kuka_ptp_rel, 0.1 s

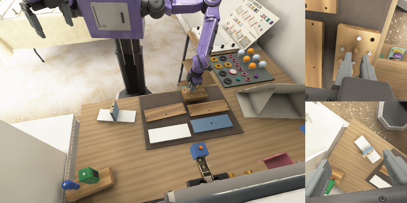R joints 157 -7 29 60 121 127 104, 493 -74 541, -1 -18 -98, -85 51 -8, 94. L joints 49 99 105 113 64 77 98, 361 481 92, 0 0 -100, -97 -23 0, 18. Torso joints 835. Base. Camera 953 288 799, -56 -5 -83, -6 100 -2

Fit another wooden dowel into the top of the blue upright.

L: PTP_REL {A1 -0.21, A2 -0.42, A3 -0.47, A4 -0.36, A5 -0.14, A6 -0.73, A7 0.37}
